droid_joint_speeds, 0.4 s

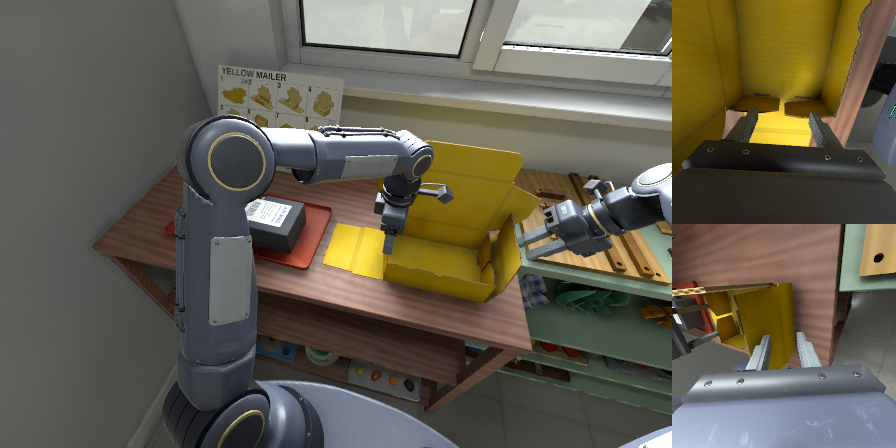R joints 20 29 14 76 5 78 -11, 515 -240 117, -1 53 -85, 5 -85 -53, 36. L joints -17 39 14 82 -28 72 -47, 492 38 82, 0 -1 -100, -100 -4 0, 74. Torso joints 384. Base. Head 18 48. Camera 47 24 596, 63 21 -74, 32 -95 0

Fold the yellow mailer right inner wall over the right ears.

[-0.06, -0.09, 0.04, 0.47, 0.08, -0.71, 0.03, 0.67, 0.00, 0.00, 0.00, 0.00, 0.00, 0.00, 0.00, 0.33, 0.000, 0.000, 0.000, 0.000, 0.00, 0.00]
